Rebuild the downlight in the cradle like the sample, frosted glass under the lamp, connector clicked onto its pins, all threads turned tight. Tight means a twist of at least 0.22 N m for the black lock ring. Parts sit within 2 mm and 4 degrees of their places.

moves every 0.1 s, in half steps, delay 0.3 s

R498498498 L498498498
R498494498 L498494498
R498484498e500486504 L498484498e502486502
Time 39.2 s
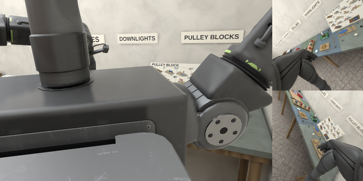C518 R569570410500600500485500599081t513490603i518589604m503590605r489590602l476588586e580478331 L455551439500600500515500401081t513510603i518411604m503410605r489410602l476412586e397499370

R498468496e500470504 L498468496e500470502
R498450496e500452502 L498452496e500454500
R498436496e502446496 L496436496e500444500
R498428498e503444492 L496430496e502440500
R498430498e502444494 L498430498e502440500
R498436498e502444500 L498436498e502442500
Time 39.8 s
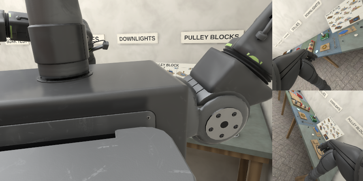C518 R569568410500600500485500599081t513490603i518589604m503590605r489590602l476588586e580475330 L455548439500600500515500401081t513510603i518411604m503410605r489410602l476412586e397495370

R498440498e502444502 L498440498e502444502
R498442498e500442504 L498444498e500444502
R498440498e500442504 L498442498e500444502
R498440496e500442504 L498442496e500444502
R498440496e500442504 L498440496e500442502
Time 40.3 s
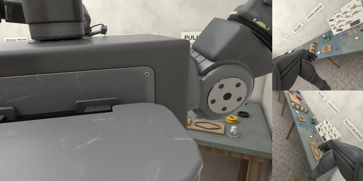C518 R569555410500600500485500599081t513490603i518589604m503590605r489590602l476588586e580464329 L455535439500600500515500401081t513510603i518411604m503410605r489410602l476412586e398484370

R498442496e500442504 L498442496e500442502
R498448498e499442510 L498446496e500444502
R498460498e497446518 L498460498e500452504
L498476498
hold
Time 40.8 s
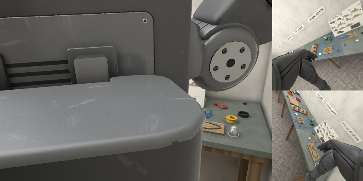C518 R569544410500600500485500599081t513490603i518589604m503590605r489590602l476588586e580452329 L455524439500600500515500401081t513510603i518411604m503410605r489410602l476412586e397472370

hold
hold
R498496496
B501501499
B505502498
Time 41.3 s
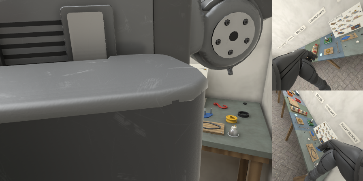C518 R569538410500600500485500599081t513490603i518589604m503590605r489590602l476588586e580446331 L455518440500600500515500401081t513510603i518411604m503410605r489410602l476412586e397466370

L496498498 B511505496
B516507493
B521510491
B526512489
B531514487
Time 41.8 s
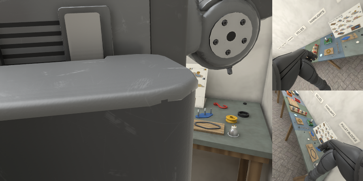C518 R569538411500600500486500599081t513490603i518589604m503590605r489590602l476588586e579445332 L455518441500600500515500401081t513510603i518411604m503410605r489410602l476412586e397466372

B536516484
B540517482
B543519481
B547521480
B551523478
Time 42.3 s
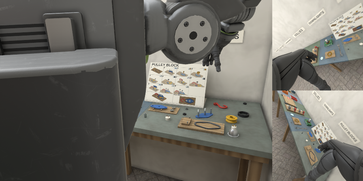C518 R565538422500600500490500600081t513490603i518589604m503590605r489590602l476588586e572445342 L452518458500600500510500400081t513510603i518411604m503410605r489410602l476412586e391466389

B553523477
B555524476
B557525476
B559526475
B560526474
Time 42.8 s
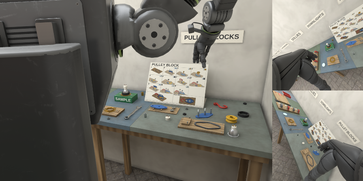C518 R559538440500600500498500600081t513490603i518589604m503590605r489590602l476588586e560445358 L450518484500600500502500400081t513510603i518411604m503410605r489410602l476412586e384466420

B561526474
B560526474
B559526474
B558526474
B557525475
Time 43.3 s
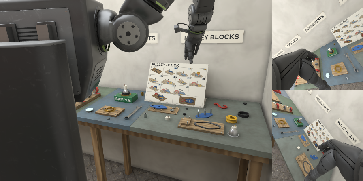C518 R554538461500600500508500600081t513490603i518589604m503590605r489590602l476588586e548446379 L450518515500600500492500400081t513510603i518411604m503410605r489410602l476412586e378466457

B555524477
B553523478
B550522478
B547520479
B543519482
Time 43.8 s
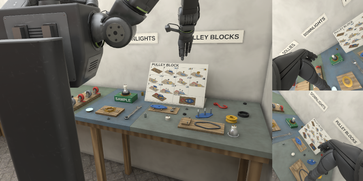C518 R552538482500600500517500599081t513490603i518589604m503590605r489590602l476588586e538446401 L452518545500600500483500401081t513510603i518411604m503410605r489410602l476412586e376466494

B539517484
B534515485
B529513487
B525512489
B520509491
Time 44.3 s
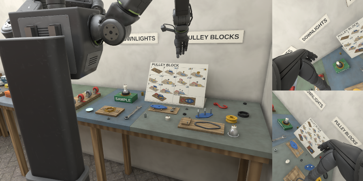C518 R551538497500600500523500597081t513490603i518589604m503590605r489590602l476588586e531446418 L456518567500600500477500403081t513510603i518411604m503410605r489410602l476412586e376466524

B515507493
B509504496
hold
hold
hold
